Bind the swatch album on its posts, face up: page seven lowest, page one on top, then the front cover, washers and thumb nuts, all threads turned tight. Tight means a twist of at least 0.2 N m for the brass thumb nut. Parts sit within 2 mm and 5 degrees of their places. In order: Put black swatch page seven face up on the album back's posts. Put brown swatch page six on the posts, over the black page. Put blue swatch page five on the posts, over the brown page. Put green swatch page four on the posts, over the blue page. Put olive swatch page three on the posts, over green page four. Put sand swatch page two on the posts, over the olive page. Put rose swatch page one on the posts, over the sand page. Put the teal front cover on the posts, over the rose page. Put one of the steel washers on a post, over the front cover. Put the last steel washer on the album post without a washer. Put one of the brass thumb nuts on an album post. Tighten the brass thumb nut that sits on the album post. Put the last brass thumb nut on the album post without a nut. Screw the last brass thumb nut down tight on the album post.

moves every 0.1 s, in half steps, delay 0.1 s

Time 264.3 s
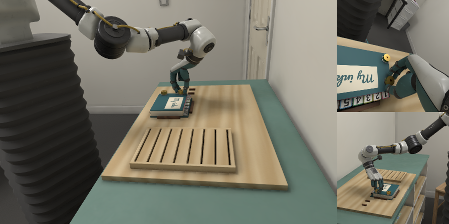C526 R503586478500600501425499566019t515528625i524563626m506561625r490540565l478539559e453523432

R499496499499572499500t501511497m500497498r500500497l501501497
R497496500500592500500t502511497i499494498m500495498r500500497
R497496500501596499500t503512497i499493498m500494498r500500497l500500498
R499498501501588499500t503513496i499492497m500493497r500500497l500500498
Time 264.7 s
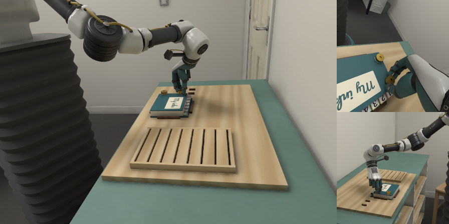C526 R503586478500600499462501592018t514530624i524563626m506562625r490540561l479540555e449521416

R499498501500580500500i499493498l500500498
R499498501500578500500r500501497l500501498
R499496501501576499500t504514496l500501498
R497496503501574499500
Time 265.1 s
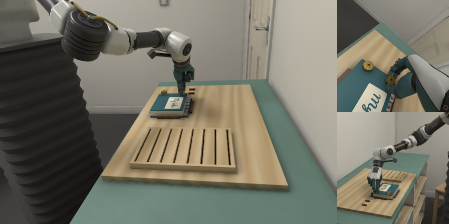C526 R503586478499600499527501596017t514530624i524563625m507561625r490541558l479541552e441518401

R497496503500574497500r499501499l500501499
R497496503499578499500
R499496501499584499500
R499498501499592499500r500502499
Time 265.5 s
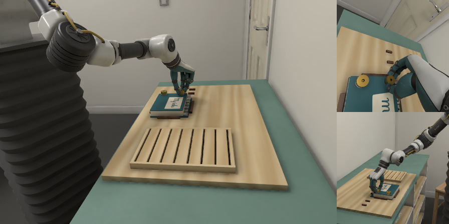C526 R503586478500600500568500574017t515530624i524563625m507562625r490542556l478542551e433524402

R499498501499606499500
R499496501499616499500
R499496501499620499500
R499498501499618499500
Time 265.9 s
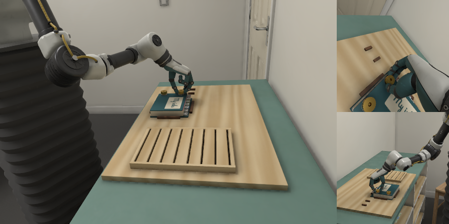C526 R503586478499600501600500510017t515530624i524563625m507561625r490543556l478542551e421540418

R499498501497620500500
R499496501497604500500
R499496501497584500500
R499496501497554500500
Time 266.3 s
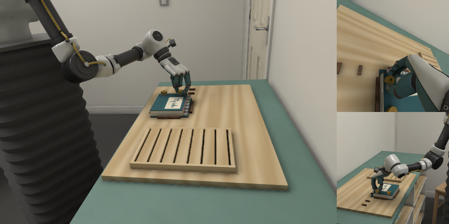C526 R503586478500600501571500430017t515530624i524563625m507561625r490543556l478542551e422545446

R499496501499526501500
hold
hold
Rt502511497i499494498m499496498
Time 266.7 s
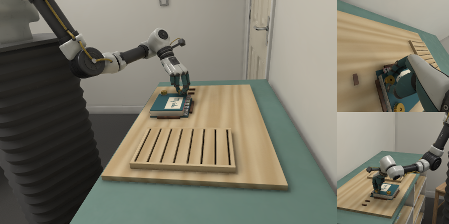C526 R503586478500600500558500418017t515530624i524563625m507561625r490543556l478542551e424544450

R499496501499496499500t501504499i500498499m500499499
R499496501499476499500t500499500i500501500m500501500
R499496501500450500500t500497500i500503500m501503500
R500496500500420500500t500495500i500505500m500505500
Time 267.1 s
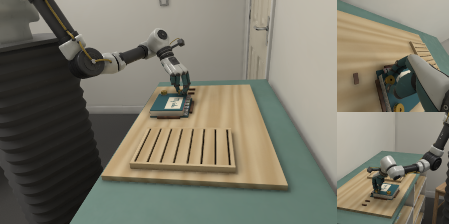C526 R503586478500600500567500426020t515528624i524564625m506562625r490543556l478542551e422545445

R500498500500398500500t500494500i500506500m500507500r500498504l500498504
R499498501500386500500t500497500i499504500l500499503
R499496501500382500500r500498507l501498505
R499496501500382500500t500501500r500500504l500500503
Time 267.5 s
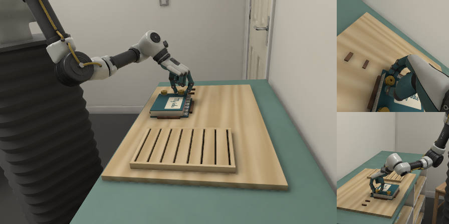C526 R504586478500600499598500479032t515523624i524570625m506569625r490541559l478541554e419544429

R497496503501386501500r500500504l500500503
R497496503503398500500l500500502
R497496503503410500500r500500502
R500496503501418501500r500500502l501500501
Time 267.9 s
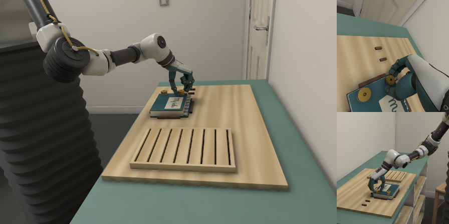C526 R503586478500600499583500556031t515524624i523570625m506570625r490541564l478540558e428530406

R500496503501422501500l501500501
R501498501500428500500r500499501
R500498500500428500500l500499501
R500496500499428501500m500500501
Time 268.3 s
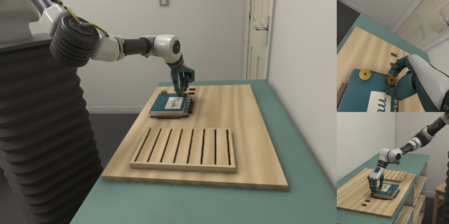C526 R503586478501600500540500592031t515524624i523570625m506570625r490541566l479540559e439519401

R499494501500426500500
R497496503501424501500t500503500i500497500m500497500
R497496503501414501500t500504500i500495500m500494500
R499496501500402500500t500504500
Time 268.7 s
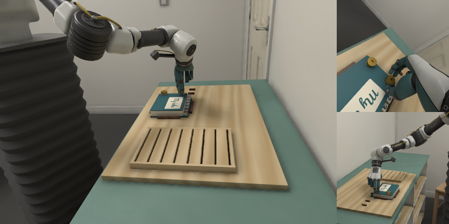C526 R503586478501600500488500599030t515525624i523569625m506569625r490540566l478539560e446518408

R499496501500406500500t500504500i500495500m500495500
R497498503499424501500t500504500i500495500m500494500
R496498501497452500500t499501500i500497500m500494500
R496496498497478500500t500502499m500499499
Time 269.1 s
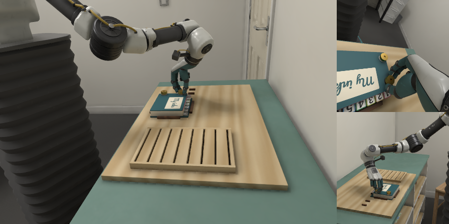C526 R503586478500600501432499573020t516528624i524564626m506562626r490540566l478539560e452523429

R497498497497508500500t500509497i500496498m500499498r500500498l501500499
R497498497500538500500t500514496i499494498m500497497r500500497l501500497
R499496499500566500500t500510498i499495499m500497499r500500497
R497496500500590500500t502511498i499495499m499496499r500500497l501500497
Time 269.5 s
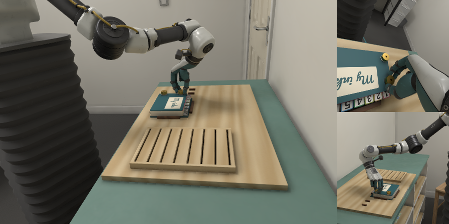C526 R503586478500600500433500574018t515529624i524563625m507562625r490540564l479539558e452523428

R497496500500596500500t503512497i499493498m499494498r500500497
R496496501501592499500m499493497r500500497l500500498
R497498503501582499500t504512496i499492497r500500497l500500498
R497498503501578499500l500501498
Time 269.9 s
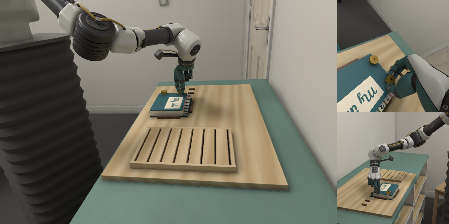C526 R503586478500600499490501600017t514530624i524563626m506562625r490540561l479539555e446518408

R497496503500576500500m500494498r500501497l500501498
R497496503501574499500
R497496503501576499500
R497496503501578499500i498493498m500495498r499501499l500501499
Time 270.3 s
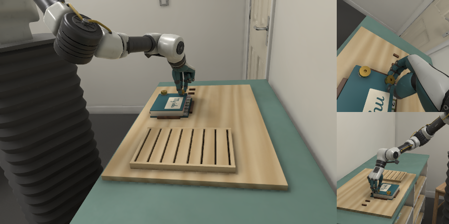C526 R503586478500600500549500587017t514530624i524563625m506561625r490540557l479540552e436521401

R498496504499582499500
R498496504499588499500
R498496504500602497500t504513497r500502499l500501499
R498496504500614497500
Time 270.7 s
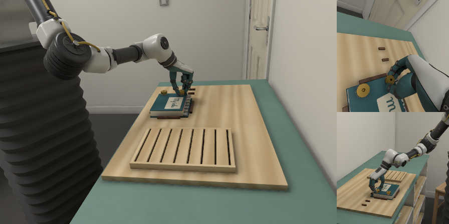C526 R503586478499600500590501544017t515530624i523563625m506561625r490541557l478541552e425535411

R500496503500618500500
R500496503500620500500
R500496503499620499500
R498496504499610499500
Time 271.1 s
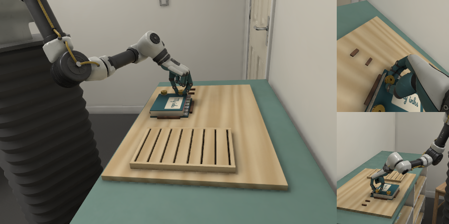C526 R503586477499600501596501473017t516530624i523563625m506561625r490543556l478542551e419544430

R498496504497588500500
R499496501497562500500
R499496501499532499500
hold
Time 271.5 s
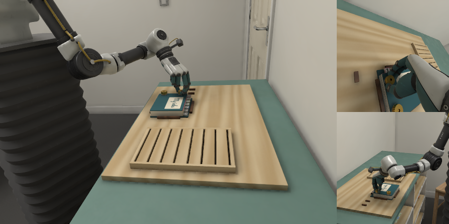C526 R503586478500600500561500421017t515530624i523563625m506561625r490543556l478542551e423545449

hold
Rt502511497i499493498m500497499
R499496501500494500500t501505499i500497500m500499500
R500496500500476500500t500499500i500501500m500501500
